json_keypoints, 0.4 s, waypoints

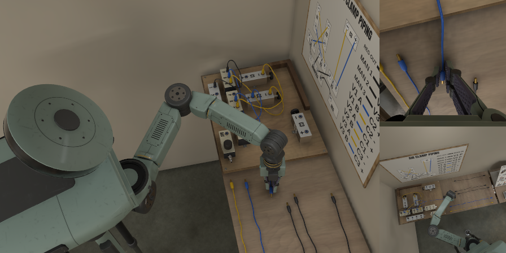R 682 -106 24, -4 -8 -100, 86 -51 0, 11. Base. Camera 244 -646 1326, 19 58 -80, 88 -45 -12
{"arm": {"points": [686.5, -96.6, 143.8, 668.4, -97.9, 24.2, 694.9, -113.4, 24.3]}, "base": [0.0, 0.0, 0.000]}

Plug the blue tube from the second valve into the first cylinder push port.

{"arm": {"points": [707.2, -38.5, 271.8, 709.3, -23.4, 152.3, 723.7, -37.2, 152.5]}, "base": [-0.1, 0.0, 0.000]}
